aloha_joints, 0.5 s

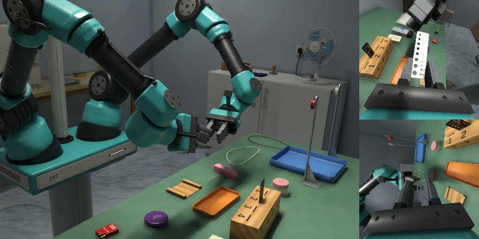R joints -7 40 97 77 44 120, 639 -4 221, 29 89 -35, 25 -42 -87, 30. L joints 4 38 100 64 57 48, 597 114 186, 14 -92 -35, -99 -15 -1, 29. Camera 1127 -753 560, -58 76 -31, 79 61 2
[0.063, 0.672, 1.740, 1.124, 0.993, 0.831, 0.31, -0.127, 0.702, 1.687, 1.348, 0.765, 2.090, 0.32]

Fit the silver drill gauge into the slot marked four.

[0.063, 0.672, 1.740, 1.125, 0.993, 0.831, 0.00, -0.106, 0.663, 1.784, 1.520, 0.738, 2.069, 0.32]
